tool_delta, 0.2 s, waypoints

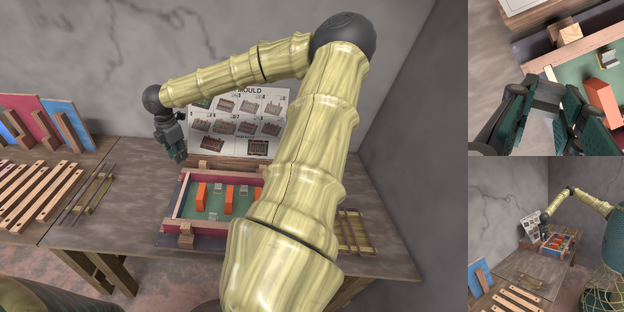R -192 538 604, 10 99 9, 72 -1 -70, 28. Base. Camera 1492, 2 67 75, 100 -3 0

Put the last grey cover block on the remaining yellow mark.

R487552500501499486495 B500500500
